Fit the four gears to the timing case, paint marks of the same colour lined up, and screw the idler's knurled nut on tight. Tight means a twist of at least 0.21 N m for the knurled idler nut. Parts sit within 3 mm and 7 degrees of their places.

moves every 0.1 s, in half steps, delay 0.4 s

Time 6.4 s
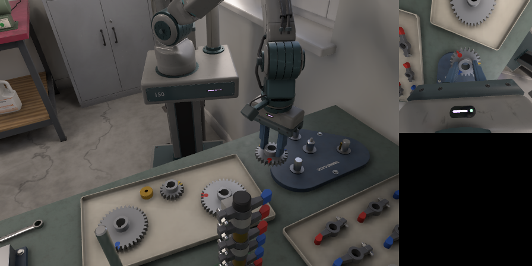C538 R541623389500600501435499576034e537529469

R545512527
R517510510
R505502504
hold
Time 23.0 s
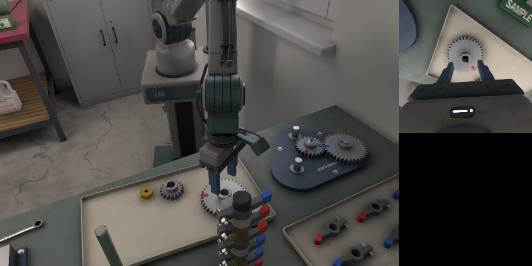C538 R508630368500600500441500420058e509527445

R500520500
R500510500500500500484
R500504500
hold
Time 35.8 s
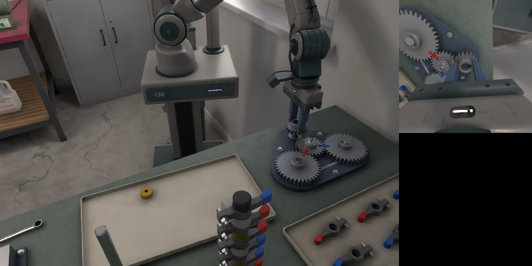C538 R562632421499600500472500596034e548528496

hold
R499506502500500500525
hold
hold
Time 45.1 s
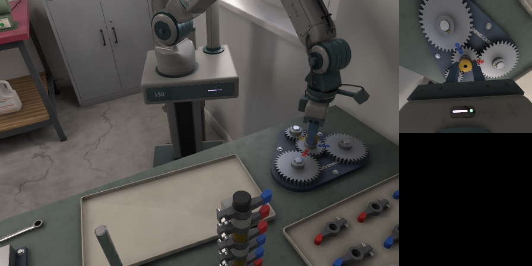C538 R569633407500600500445500416030e535524471

R497506500501622498500
R497506500501624498500
R497506500501624498500
R497506500503622500500e531530522
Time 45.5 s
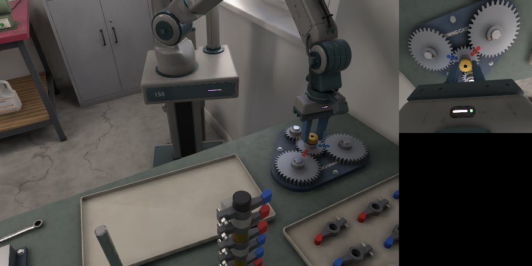C538 R569633407500600500401500489030e541528477

R497506500503622500500
R497506500502624501500
R497506500502624501500e526534519
R497506500503622500500
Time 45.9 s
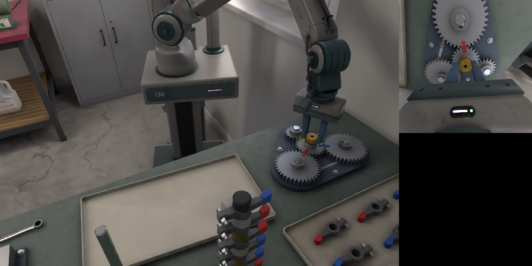C538 R569633407500600500428500570030e547533481

R497506500501622498500e524536518
R497508500502622501500
R497508500502618501500
R497508500503596500500
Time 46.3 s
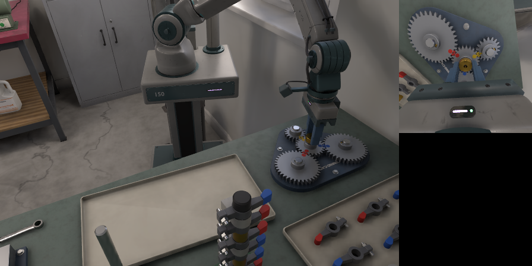C538 R569633407500600500508500600030e552539485

R497508500501570498500e514524508
R497508500500538500500e511518505
hold
hold
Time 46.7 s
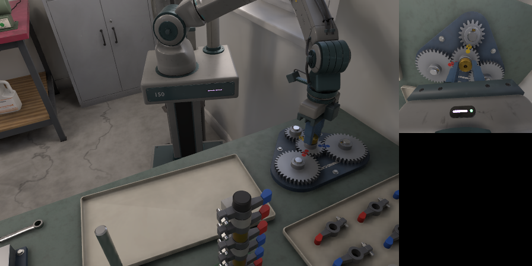C538 R569633406500600500581500559030e556545489

hold
R497508500502502501513
hold
hold
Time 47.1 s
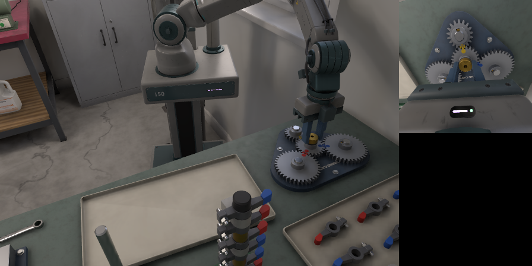C538 R569633406501600499595500530030e558548490

R497508500500500500500
hold
hold
hold
hold
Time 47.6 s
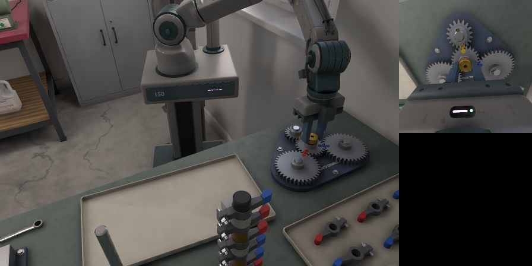C538 R569633406500600500595500530030e558548490

R500498500500482500500
R500498500500452500500
R500498500499420502500
R499500502499396502500e485478489
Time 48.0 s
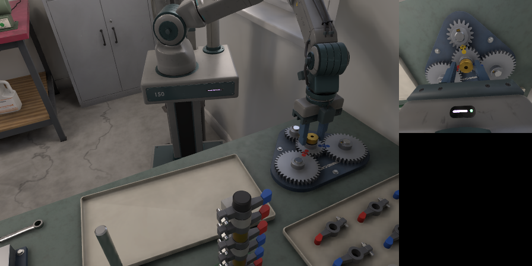C538 R569634406500600500595500530043e558548489

R500500500500382500500
R499500502500378500500
R500498500498378499500e479470485
R499498502499376502500
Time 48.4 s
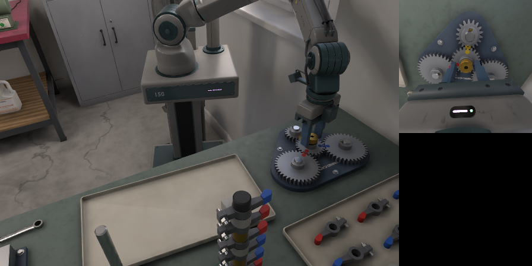C538 R569634406500600500575500566043e557545488

R500498500499376502500
R498498499500378500500e475472480
R500498500500378500500
R500500500499376502500
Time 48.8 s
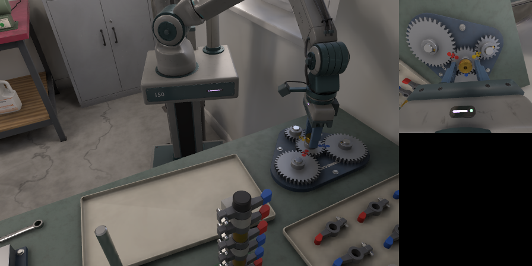C538 R569634407500600500497500600043e552539485

R500498500497376500500
R500498500500378500500e474478479
R500498500500378500500
R500500500499378502500
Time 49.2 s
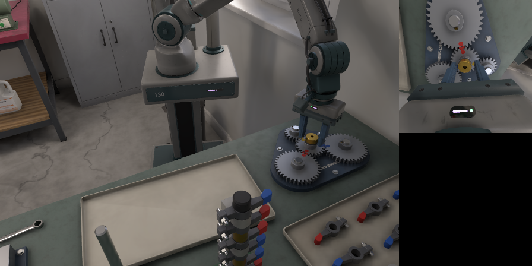C538 R569634407500600500420500560043e547533481

R497498500499378502500
R500498500499376502500e472484477
R500498500500376500500
R500498500500378500500
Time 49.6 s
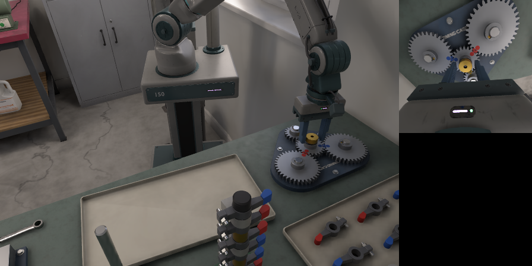C538 R569633407500600500403500475043e541528476

R498498499499378502500
R500498500499378502500e474492479
R500500500499378502500
R500500500500376500500
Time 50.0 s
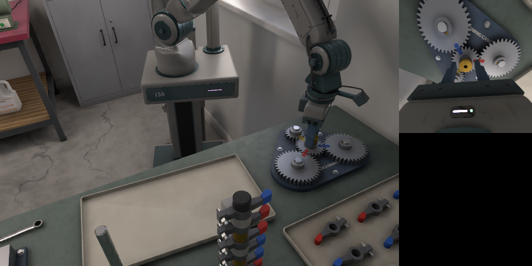C538 R569633407500600500459500409043e535525471

R500498500500376500500
R500498500500378500500e473494476
R500498500499378502500
R500500500499378502500
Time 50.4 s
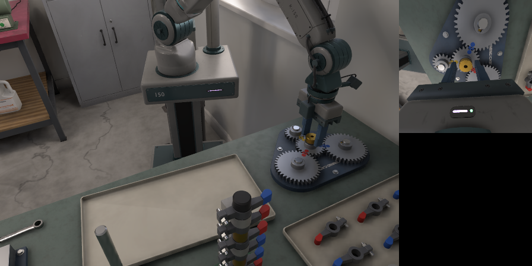C538 R569633407499600500545500411043e528523466

R500500500500378500500
R500500500500378500500
R500500500500386500500e460506464
R499500502500404500500e448512453
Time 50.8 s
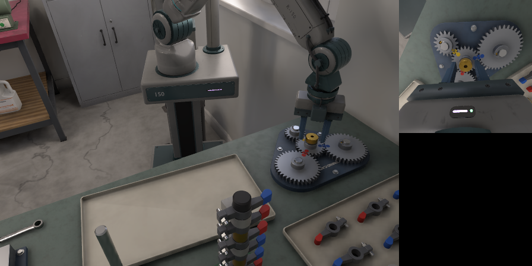C538 R569633407499600500598501479043e522521460

R498500499500434500500e454514457
R498498499500468500500
R502500501
hold
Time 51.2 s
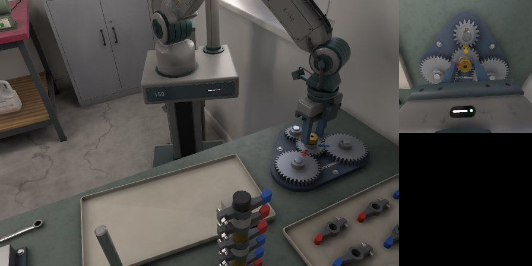C538 R570633407500600500580500559043e515522453

hold
R500500500500502500460
R500500500500502500460
R500500500500500500470
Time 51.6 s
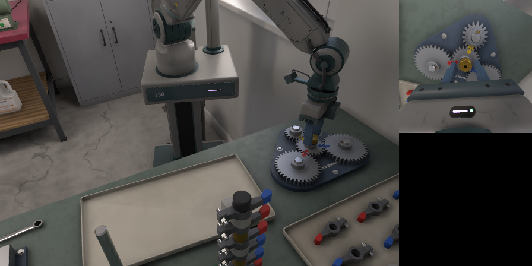C538 R569632407500600500565500576043e509524448

hold
R500500500500518500500e492502494
R500500500500548500500
R500500500501580498500
R499500502501604498500
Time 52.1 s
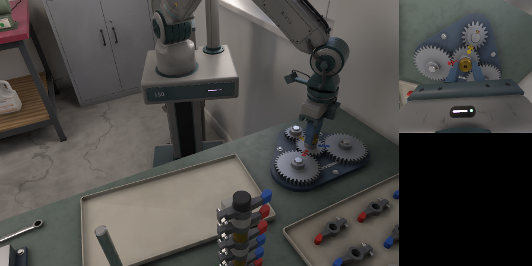C538 R569632407500600500566500575030e509524448

R499500502501618498500
R499500502501622498500
R499500502501622498500
R497500500500624500500
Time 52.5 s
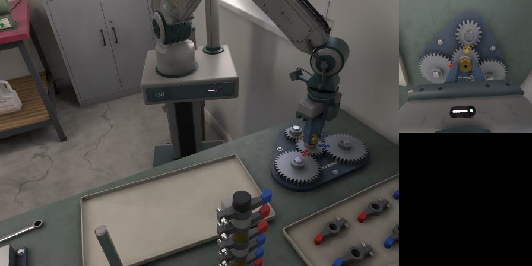C538 R569633407500600500586500551030e510524448

R497500500500624500500
R497500500501624498500
R497500500501622498500
R497500500500622500500e534500532
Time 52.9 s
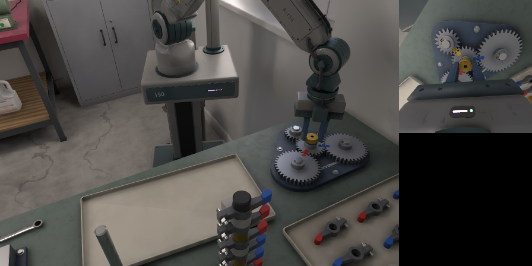C538 R569633407500600500595500467030e515522454

R497500500500624500500
R497500500500624500500
R497500500500622500500
R497500500501622498500
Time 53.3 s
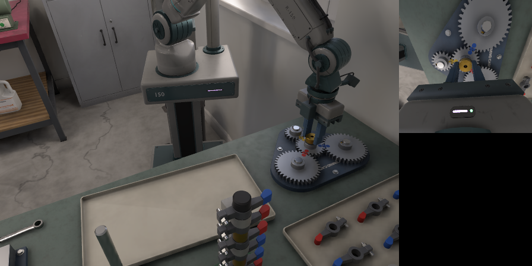C538 R569633407500600500533500406030e521521459

R497500500501624498500e533508529
R497500500501624498500
R497500500503624500500
R497500500503622500500
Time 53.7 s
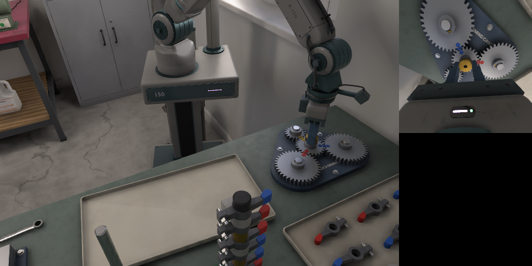C538 R569633407500600500448500415030e527522465

R497500500501622498500
R497500500501624498500e532518528
R497500500501624498500
R497500500501622498500
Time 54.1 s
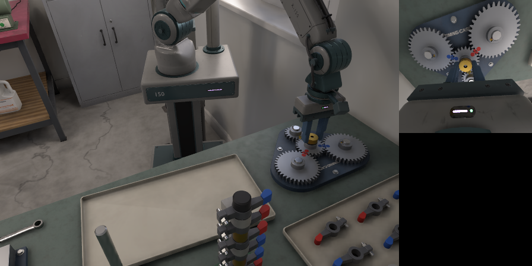C538 R569633407500600500401500488030e534524471

R497500500500622500500
R497500500500624500500
R497502500500624500500e530526527
R497502500501624498500
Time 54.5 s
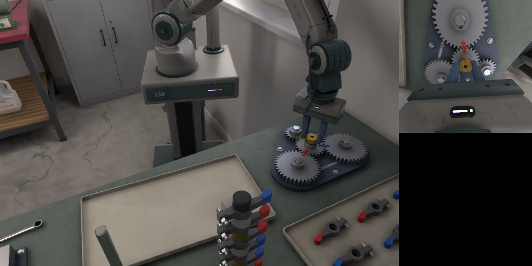C538 R569633407500600501428500570030e541528476

R497502500501622498500
R497502500502622501500e536540526
R497502500502614501500
R498502499502598501500e524534518
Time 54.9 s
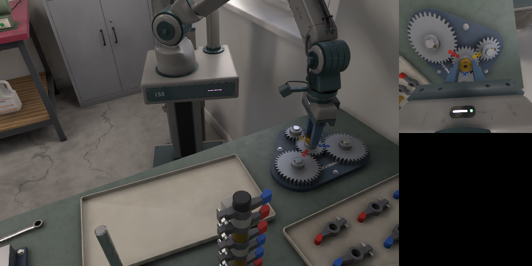C538 R569633407500600500509500600030e546532481

R498502499501566498500
R498502499500532500500
hold
hold
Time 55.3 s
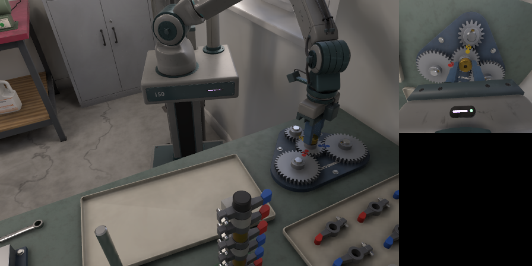C538 R569633407500600500582500557030e553539486

hold
R498502499500498500513
hold
hold
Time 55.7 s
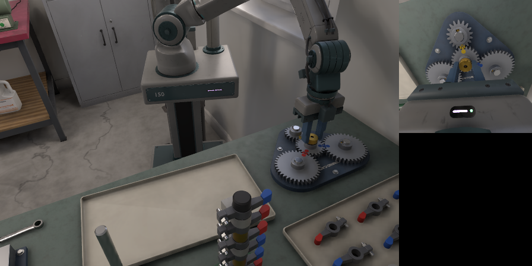C538 R569633407500600500596500530030e554542487

hold
R499498502500484500500
R499498502500456500500
R500500500500424500500e488484489
R500500500500398500500
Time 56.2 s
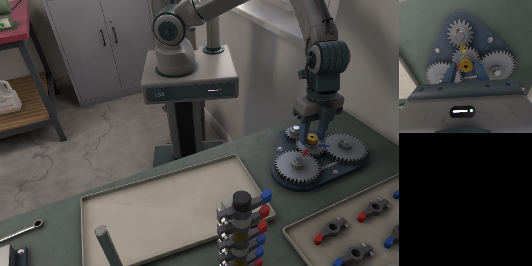C538 R569633406500600500595500530043e554542487

R500500500499382502500
R498498499499378502500
R499498502500376500500e475474480
R500500500500376500500
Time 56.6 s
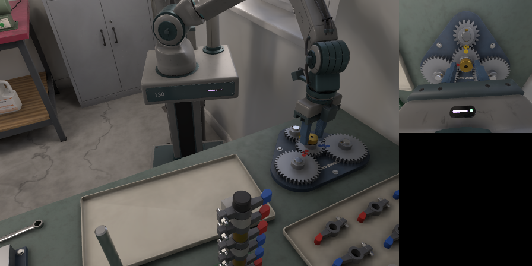C538 R569633406500600500582500557043e553539486

R500500500500376500500
R500498500500378500500
R500498500497378500500
R500498500497378500500e472480480
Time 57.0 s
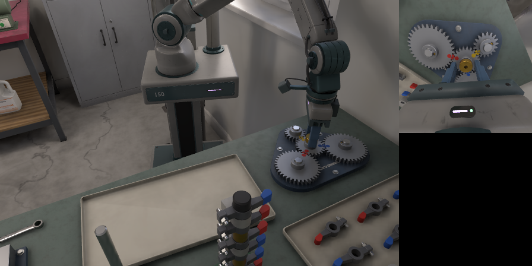C538 R569633407500600500509500600043e548534482

R499500502499376502500
R500500500502376501500
R500500500500378500500
R500498500500378500500e472486477
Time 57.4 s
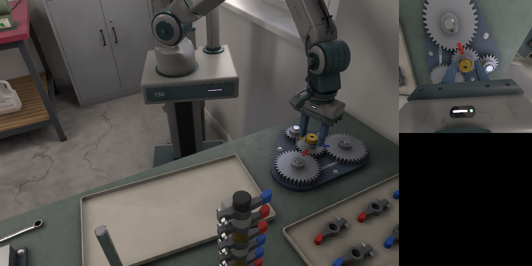C538 R569633407500600500428500570043e541528477

R499498502499378502500
R500500500499378502500
R498500499499378502500
R500500500500376500500
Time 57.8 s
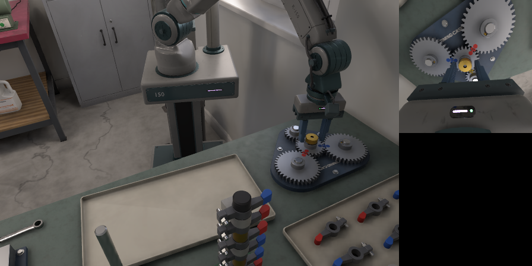C538 R569633407500600500401500488043e535525471

R500498500500376500500
R500500500499378502500e474496479
R500500500499378502500
R502500501500378500500
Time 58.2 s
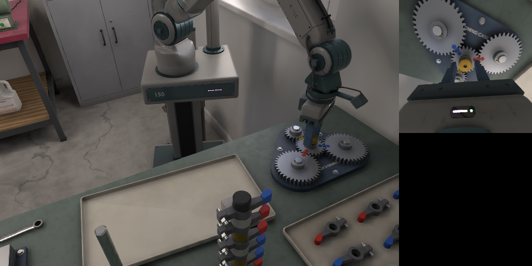C538 R569633407499600500447500415043e529523466

R498498499500378500500
R498500499500378500500e473500476
R500500503499376502500
R502502501499376502500
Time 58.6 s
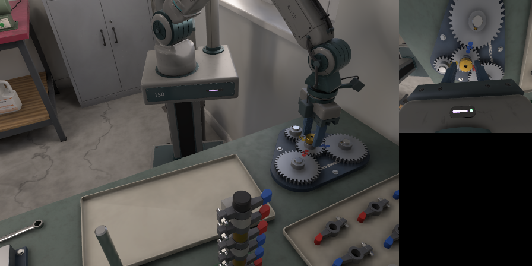C538 R569633407499600500533500406043e523522461

R500500500500378500500
R500500500500378500500
R500500500500388500500
R499500502500406500500
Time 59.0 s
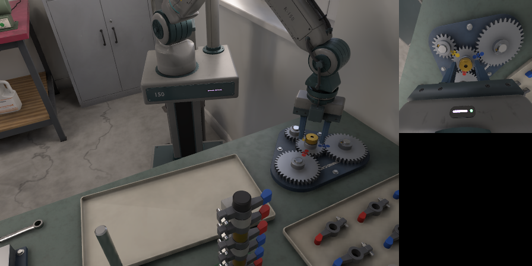C538 R569633407500600500594500467043e517522455

R500500500500436500500e475510477
R500500500500470500500
hold
hold
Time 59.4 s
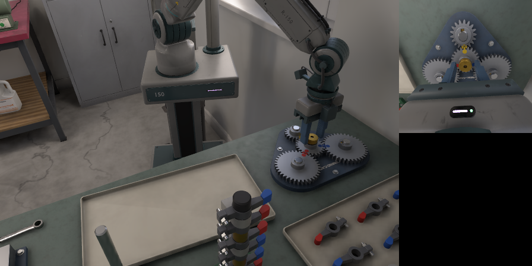C538 R570633407500600500586500551043e510523449

hold
hold
R499500502500500500460
R499500502500500500460
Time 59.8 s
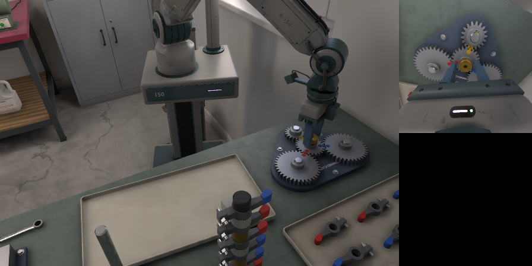C538 R570633407500600500568500573043e507525446

R500500500500500500461
hold
R500500500500516500500
R500500500500546500500
R500500500500578500500
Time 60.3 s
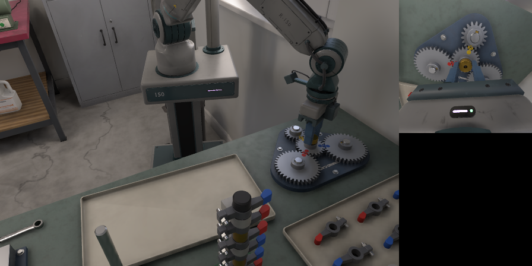C538 R569633407500600500568500573030e507525446

R500500500501604498500
R500498500501618498500
R500498500501622498500
R498498499501622498500
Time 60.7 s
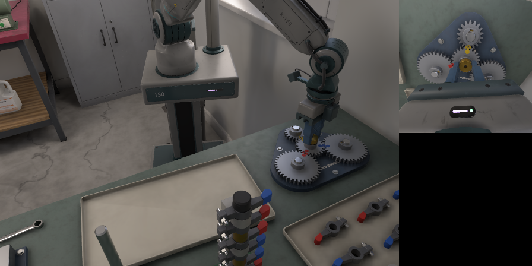C538 R569633407500600500582500557030e508524447

R498498499500622500500
R498498499500624500500e533494533
R497498500500624500500
R497498500500622500500
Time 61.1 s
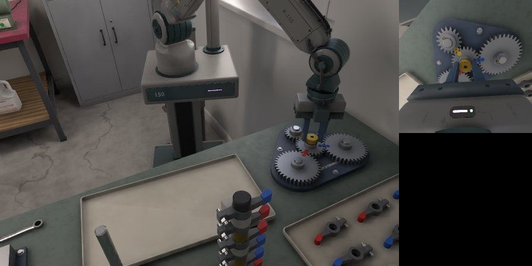C538 R569633407500600500597500476030e513523452

R497498500500622500500
R497498500500622500500
R497498500500624500500e532502531
R496498502500624500500
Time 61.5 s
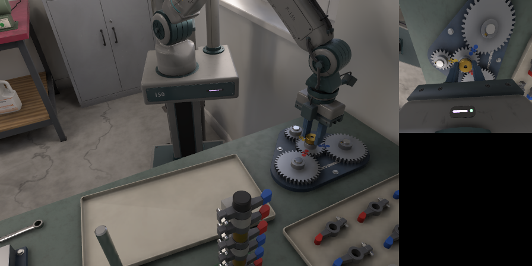C538 R570633407500600500542500409030e519522458

R496498502500622500500
R496498502501622498500
R496500502501624498500e532510528
R496500502503624500500
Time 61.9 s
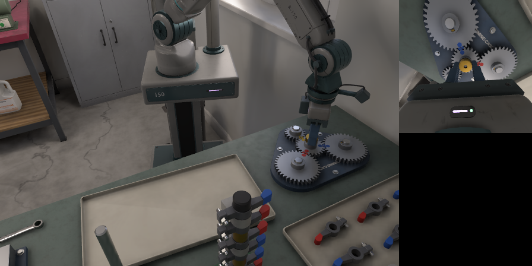C538 R569633407500600500456500410030e526522463

R496500502503622500500
R496500502503622500500
R496500502501622498500
R497500500501624498500e533518529
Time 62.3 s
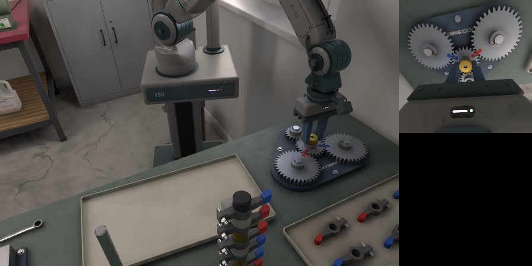C538 R569633406500600500402500478030e532524469

R499500502501624498500
R499500502500622500500
R499500502500622500500
R497500500501622498500
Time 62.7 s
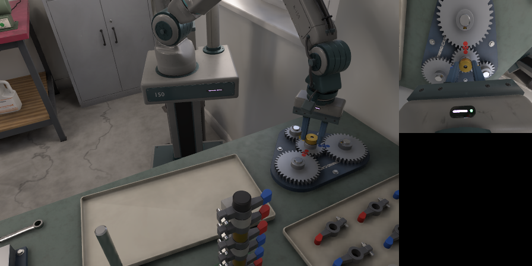C538 R569633406500600500422500562030e538526474

R498500499501624498500e530528524
R498500499503624500500
R498500499502622501500
R498500499500612500500
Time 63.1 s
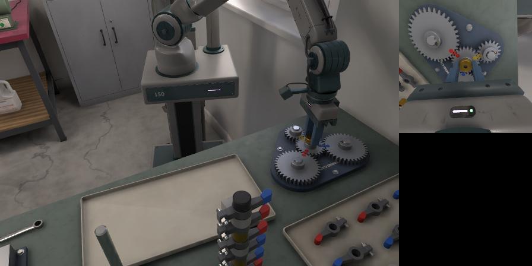C538 R569633407500600500500500600030e545531479

R498500499500594500500e521526515
R498500499500564500500
R498500499500530500500
hold
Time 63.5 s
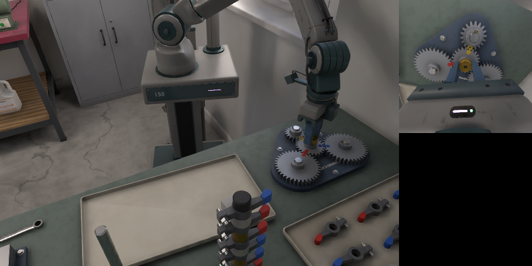C538 R569633407500600500577500564030e550536484

hold
R498500499500500500513
hold
hold
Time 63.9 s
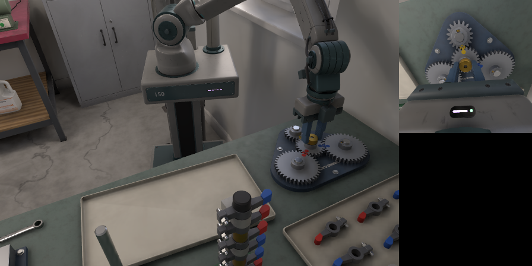C538 R569633407500600500595500530030e553540486

hold
R500500500500494500500
R500500500500470500500
R500500500500442500500
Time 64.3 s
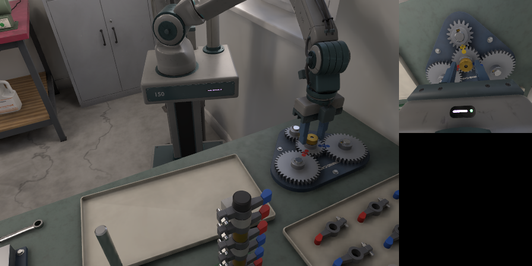C538 R569633406500600500596500530043e553540486

R499500502500410500500
R499500502500390500500e477476484
R499500502500380500500
R500498500499378502500
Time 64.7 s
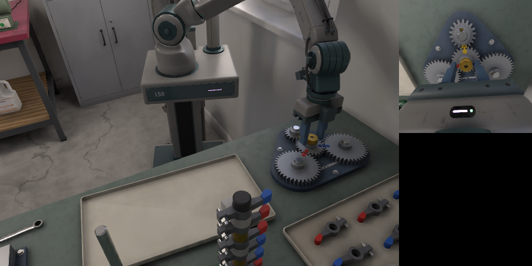C538 R569633406500600500590500543043e553539486

R500498500499376502500
R498500499500376500500e474476479
R498500499500376500500
R500498500500378500500
